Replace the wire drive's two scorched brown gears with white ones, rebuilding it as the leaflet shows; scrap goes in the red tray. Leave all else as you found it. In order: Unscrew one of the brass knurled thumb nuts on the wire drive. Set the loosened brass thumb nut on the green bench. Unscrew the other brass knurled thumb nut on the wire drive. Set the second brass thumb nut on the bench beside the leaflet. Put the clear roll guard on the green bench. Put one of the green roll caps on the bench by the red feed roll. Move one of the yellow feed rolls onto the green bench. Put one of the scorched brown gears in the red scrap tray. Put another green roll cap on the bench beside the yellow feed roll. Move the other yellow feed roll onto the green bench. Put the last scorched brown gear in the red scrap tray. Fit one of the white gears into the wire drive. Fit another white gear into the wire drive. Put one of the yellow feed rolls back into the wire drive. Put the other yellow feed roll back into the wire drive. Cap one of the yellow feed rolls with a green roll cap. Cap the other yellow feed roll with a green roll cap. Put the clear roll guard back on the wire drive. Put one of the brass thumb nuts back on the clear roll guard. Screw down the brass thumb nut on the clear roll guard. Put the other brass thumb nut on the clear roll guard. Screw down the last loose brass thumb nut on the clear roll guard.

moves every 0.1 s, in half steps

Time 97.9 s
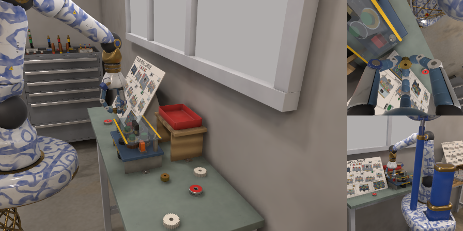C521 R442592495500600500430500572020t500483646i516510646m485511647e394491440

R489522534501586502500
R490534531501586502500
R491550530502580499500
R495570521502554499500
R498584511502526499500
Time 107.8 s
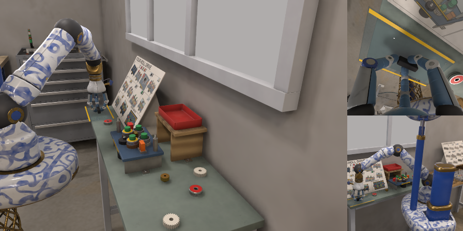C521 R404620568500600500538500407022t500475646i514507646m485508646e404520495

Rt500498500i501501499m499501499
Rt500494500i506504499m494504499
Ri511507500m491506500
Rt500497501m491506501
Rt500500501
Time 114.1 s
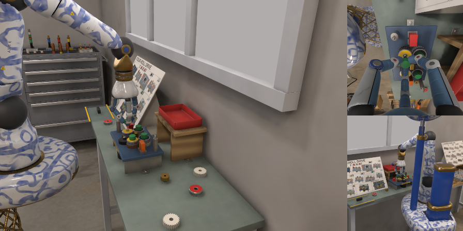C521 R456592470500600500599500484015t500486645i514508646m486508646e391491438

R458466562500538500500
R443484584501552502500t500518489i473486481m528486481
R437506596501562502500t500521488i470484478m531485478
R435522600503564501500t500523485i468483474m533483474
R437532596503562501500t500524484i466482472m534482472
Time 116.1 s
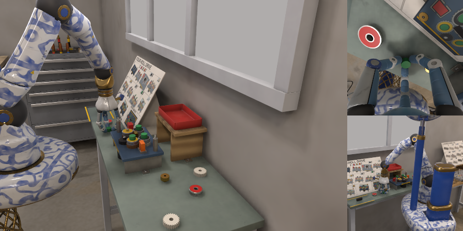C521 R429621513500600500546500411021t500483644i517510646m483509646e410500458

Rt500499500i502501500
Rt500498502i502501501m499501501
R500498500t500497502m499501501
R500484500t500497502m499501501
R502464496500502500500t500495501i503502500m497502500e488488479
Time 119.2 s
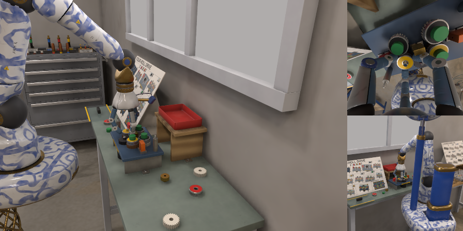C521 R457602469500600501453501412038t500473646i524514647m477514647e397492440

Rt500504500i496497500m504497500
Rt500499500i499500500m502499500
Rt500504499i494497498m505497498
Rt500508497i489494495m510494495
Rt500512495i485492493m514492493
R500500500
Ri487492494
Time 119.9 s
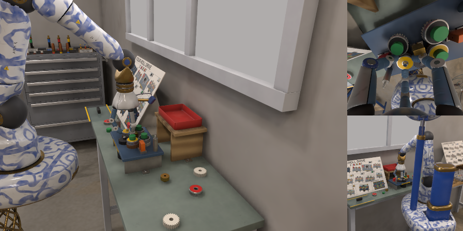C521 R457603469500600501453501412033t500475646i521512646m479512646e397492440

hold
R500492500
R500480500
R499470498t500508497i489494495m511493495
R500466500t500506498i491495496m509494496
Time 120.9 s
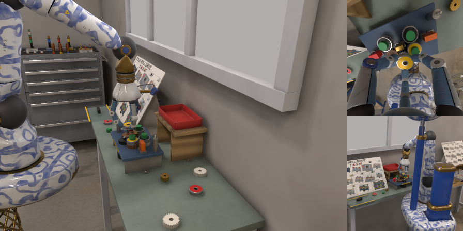C521 R460592456500600501453501412033t500475646i521512646m479512646e390490438

R534504390497500499500
R535508387
R534514390
R533526398e536512464
R529542408
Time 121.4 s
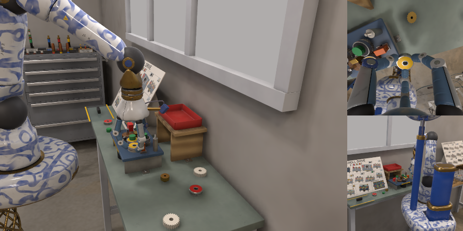C521 R469597426500600501453501412033t500475646i521512646m479512646e397492430

R524562426
R519578449
R510580469
R505568487
R502552496
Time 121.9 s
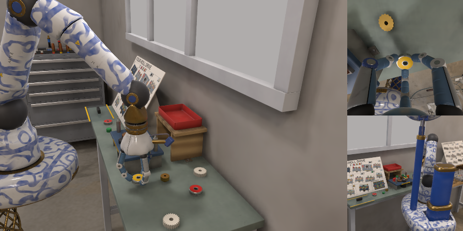C521 R472616416500600501453500412033t500475646i521512646m479512646e411499422

R501534502
R499520503t500505498i493497497m507496497
R498508501t500500501i499500500m501500500
R500502500t500499500i501500500m499500500
Rt500499500i501501500m499501500
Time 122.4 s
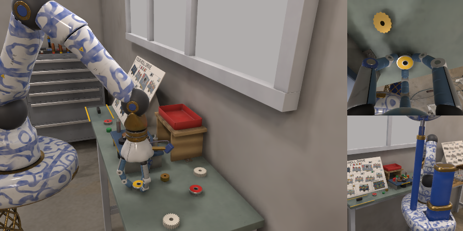C521 R472621416500600500453500412036t500474647i523513647m478513647e414501422

Rt500498499i502501499m498501499
Rt500497500i502501500m498501500
Rt500497500i503501500m497501500
Ri502501500m497502500
Ri502501500
Rt500499500i501501500
hold
R498500501
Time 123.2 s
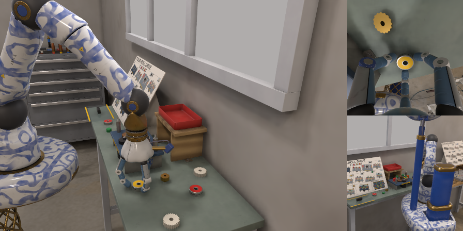C521 R472621416500600500453500412045t500470646i526515646m474515646e414501422

hold
R500500500
hold
hold
R500486500
R498468501t500502500i498499500m502499500
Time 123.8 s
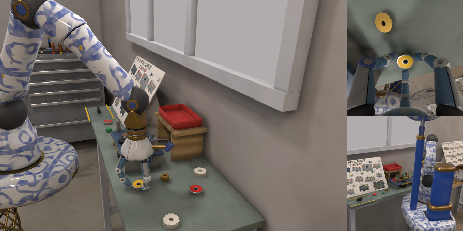C521 R472618416500600500453500412045t500469646i526515646m474515646e413500422

R496448505i497499499m503498499
R496432512t500506499i492496498m508496498
R490420531t500501500i499500500m501500500
R483416553t500504499i495497499m505497499
R476432574t500498501i503502502m497501502
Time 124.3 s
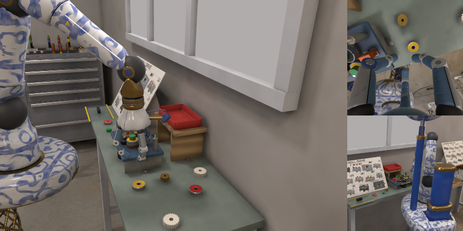C521 R470598425501600500453500412034t500474646i521512645m479512645e401494428

R471454592m497501501
R469474603
R466486607
R466492607i501500500
R467494605
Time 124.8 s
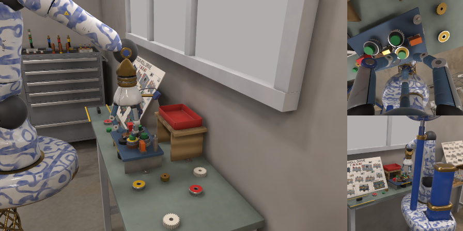C521 R461593454501600499453500412040t500472647i524514647m475514647e391491437

R470500598
R474508583
R484520554
R492526524
R497516507
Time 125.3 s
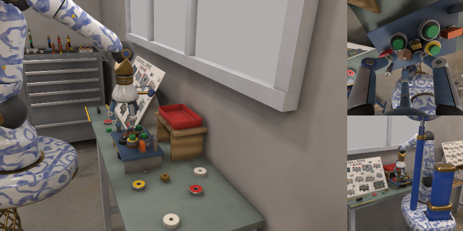C521 R456597469500600499453500412040t500472647i525514647m475514647e393491440

hold
hold
hold
R502514499
R502528499501498502500
R502532499
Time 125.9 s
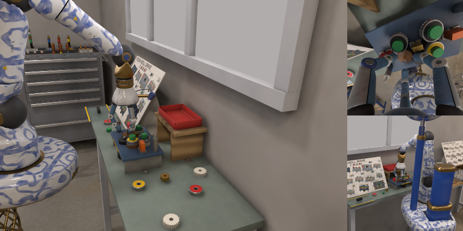C521 R457600469500600500454500411040t500472647i525514647m475514647e395492440

R500528500
R500524500e517506493
R500520500t500503500i497498500m502499500
Rt500504500i495497500m504498500
Rt500505500m504498500
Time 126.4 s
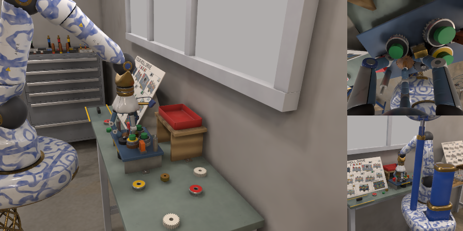C521 R456606469499600500454500411037t500474647i523513647m477513647e399493439

Rt500500499i500499500m504498500
Rt500504498i494496497m505497498
Rt500509496i488493494m510494495
Rt500514495i483490492m515492493
hold
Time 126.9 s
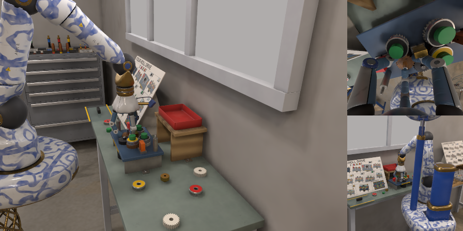C521 R456606469500600500454500411033t500475646i522512646m479512646e399493439

hold
R500488500t500512496
R500476500
R499470498
R500470500
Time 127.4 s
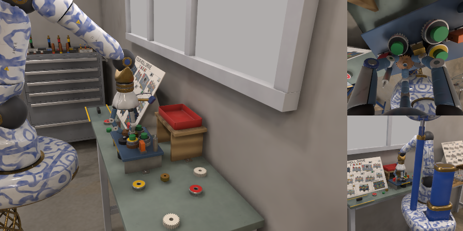C521 R456602469500600500454500411030t500477646i520511646m480512646e396492439

R500470500
R500470500t500511495i486493493m513491493
R500472500500488500500
R500472500500472500500
R502468499500452500500
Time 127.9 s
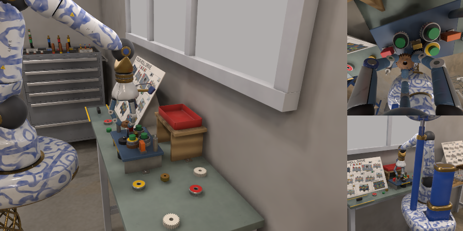C521 R457593469500600501464500407032t500476646i520512646m478512646e391491439

R499462498500432500500
R499458498498420501500
R501460497497414499500
R509470499500412500500
R521478503500414500500
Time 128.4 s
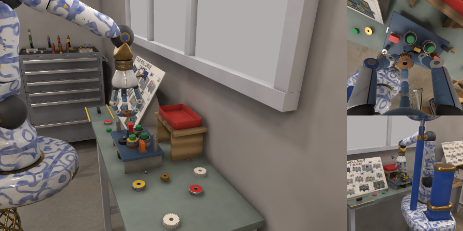C521 R457583469500600500537500407033t500476646i520513646m478512646e387490439

R556484515498422501500
R589488532498434501500i487491494m515492493
R610490541500448500500
R612492545501458497500e614548498
R610494544501462494500
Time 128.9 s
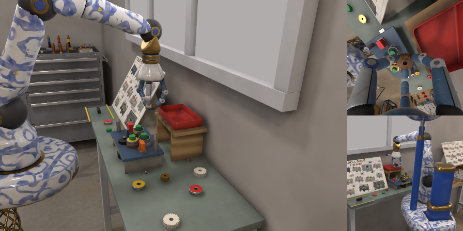C521 R481580477499600500583501444033t500476646i521512646m479512646e412498438

R603496539503466491500
R575508529504474485500
R543522517507484481500
R517532508
R507532503501500497500
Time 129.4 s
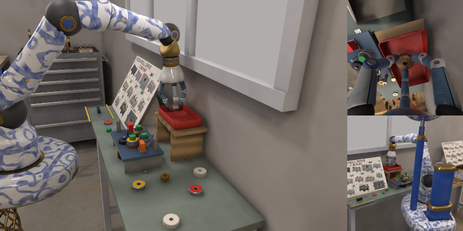C521 R499584483509600504593493463033t500476646i521512646m479512646e424506440

R501522502498500501500
hold
hold
hold
hold
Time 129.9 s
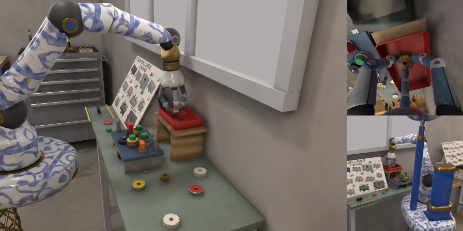C521 R499587484508600503593493463033t500476646i521512646m479512646e425507440

R500504500
R500508500
R502510499
R500508500
R500508500
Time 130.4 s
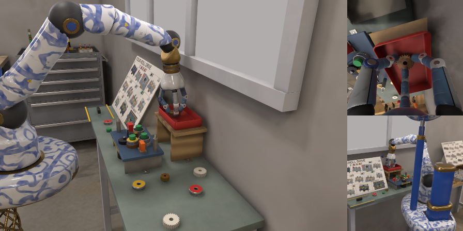C521 R499589484508600503593493463033t500476646i521512646m479512646e426507440

R500510500
R500510500
R500508500
R500498500
R500498500i485490493m513490494
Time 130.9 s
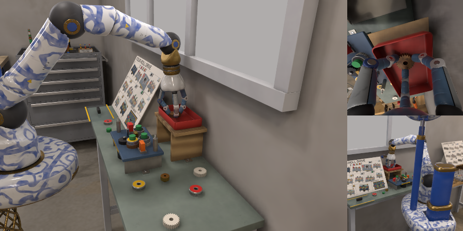C521 R499590484508600503593494463033t500476646i521513647m479513646e426508440

hold
hold
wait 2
Rt500509497i488492495m511492495
R500502500t500504499i495497499m504497499
Rt500499500i501500500m499500500
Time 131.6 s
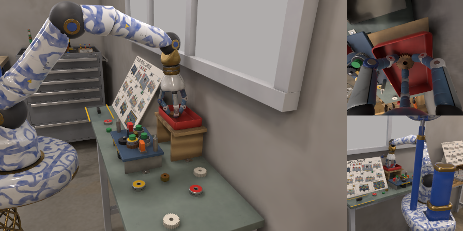C521 R499590484508600503593493463034t500476646i522513647m478513646e426508440

Ri501501500m499501500
Rt500498500i501501500m499501500
Rt500497500i501501500m498501500
Ri502501499
Rt500497500
R499498498t500497500
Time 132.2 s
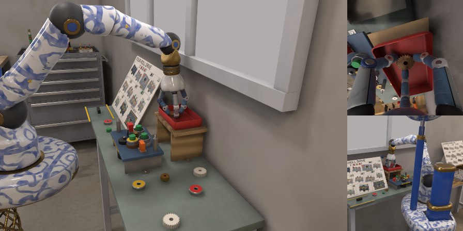C521 R499590484508600503593494463039t500474646i524515647m476514647e426508440

R499484498
R500466500502500499500
R497456499503500493500t500500501
R491456494503504491500t500501501i498498500m502499500
R467466472501522502500t500504500i496497500m504497500
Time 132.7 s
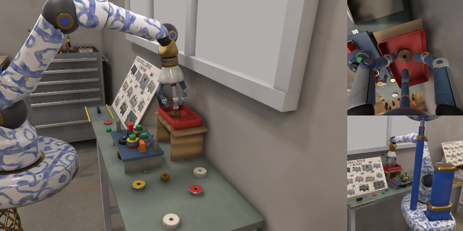C521 R498582483512599505592490462041t500471647i525515646m476514646e421504439

R441482445500540514500t500505500
R423498429501552516500t500501500i499499500m501499500
R413508421501558512500t500504499i495497498m505497498
R409516419500560510500t500502500i499499500m501500500
R413526421500558510500t500504499i496498499m505498499
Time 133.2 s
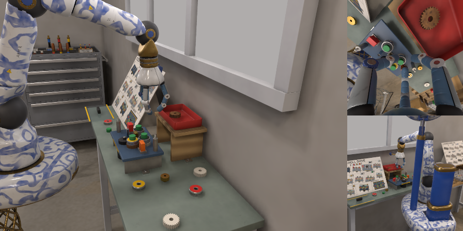C521 R477581465504600502564499423029t500477646i520511646m481511646e401494436

R424542431498550508500t500507497i491495496m509495496
R441556445497540507500t500499501i501501501m499501501
R466556468498524504500i503502502
R487544487499510503500t500496502
R495524496
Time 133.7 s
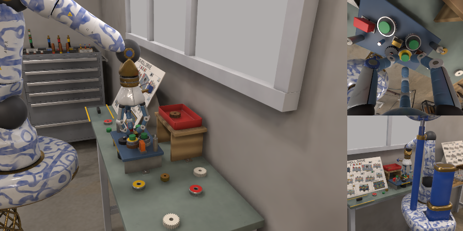C521 R463594453500600501537501407029t500477647i519511646m481511647e394491436

hold
hold
hold
R503508501
R503518501
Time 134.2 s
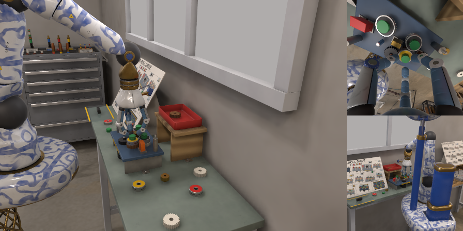C521 R463596453500600501537501407030t500477647i520512647m480512647e395492436

R503520501
R500516500t500503500i497498500m503498500
R500510500t500505500i496497500m505497500
Rt500505500i495497500
Rt500505500i495497500m505497500
